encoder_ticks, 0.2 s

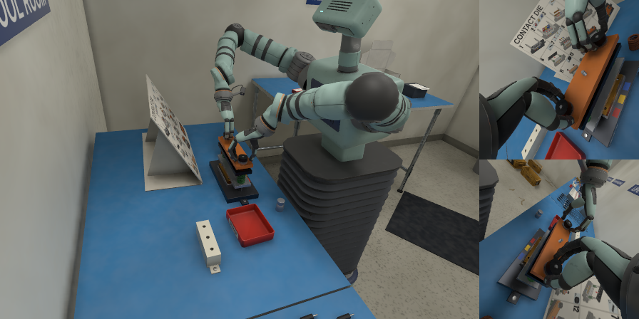R joints 107 67 -97 118 121 -41 -7, 438 -77 149, 0 -1 -100, 16 99 -1, 35, tips 13 15 104, 20 63 105, 5 63 105. L joints 117 62 -104 134 74 -65 106, 435 84 149, -1 0 -100, -92 39 1, 35, tips 13 -16 104, 20 -63 105, 5 -63 106. Torso joints 204. Base. Camera 732 786 619, -32 -78 -53, -94 33 7
3267,2813,945,3393,3425,1580,1964,35,13,15,104,20,63,105,5,63,105,3379,2758,861,3571,2886,1312,3253,35,13,-16,104,20,-63,105,5,-63,106,204,0,0,2048

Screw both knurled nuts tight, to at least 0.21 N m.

3165,2758,1076,3272,3683,1341,1617,35,12,15,104,20,63,105,6,63,105,3443,2651,832,3556,3018,1103,3639,35,13,-16,104,20,-63,105,5,-63,105,204,0,0,2048
